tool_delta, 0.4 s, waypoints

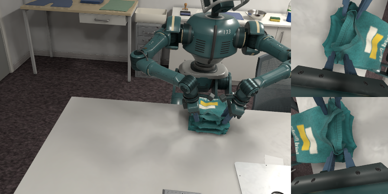R 261 764 1123, 31 92 23, -4 25 -97, 26. L 388 764 1110, -27 93 26, 5 -25 97, 26. Base. Camera 1559, 2 51 86, 100 -3 0

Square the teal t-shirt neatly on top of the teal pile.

R500496500499500500485 L500505500500500500485 B500500500
